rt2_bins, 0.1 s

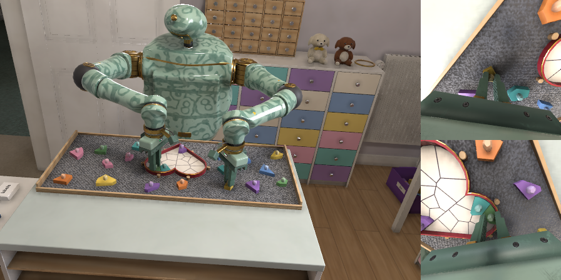R 540 -68 39, 0 0 -100, 92 -39 0, 20. L 595 185 35, 0 0 -100, -86 -51 0, 13. Base. Camera 1533 108 734, -86 1 -51, -3 100 6

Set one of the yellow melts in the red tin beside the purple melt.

0 128 128 131 128 128 128 191 128 128 131 128 128 128 235 128 128 128
